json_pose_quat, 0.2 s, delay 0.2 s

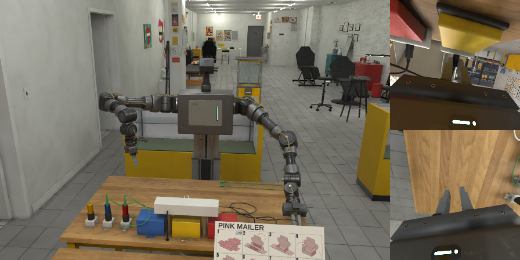R 419 -387 203, -5 13 -99, 94 34 0, 23. L 773 471 60, 91 -1 -41, 1 100 0, 13. Base. Camera 2124 99 943, -95 -8 -30, -8 100 0
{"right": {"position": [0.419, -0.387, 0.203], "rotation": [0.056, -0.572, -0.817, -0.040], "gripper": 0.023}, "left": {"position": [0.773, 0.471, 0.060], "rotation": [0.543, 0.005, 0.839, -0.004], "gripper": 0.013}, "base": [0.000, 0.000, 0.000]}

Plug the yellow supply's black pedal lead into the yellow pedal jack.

{"left": {"position": [0.774, 0.469, 0.063], "rotation": [0.538, 0.007, 0.843, -0.005], "gripper": 0.023}}
